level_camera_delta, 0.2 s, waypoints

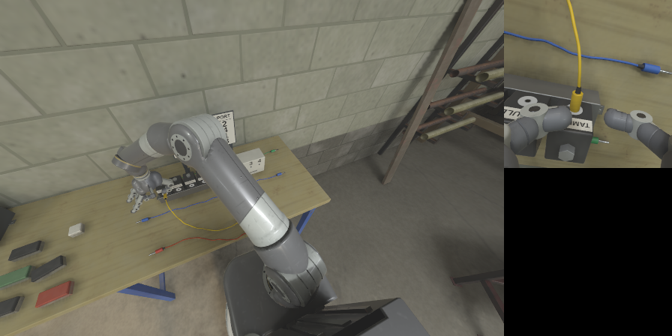R -461 713 449, -7 99 8, -85 -1 -53, 34, tips 0 -29 157, 30 117 164, 0 28 160, -30 123 158. Base. Camera 834, 0 75 66, 100 0 0

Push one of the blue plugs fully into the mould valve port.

R490485490499482500499t500500500i500507494m500500500r500501499 B500500500
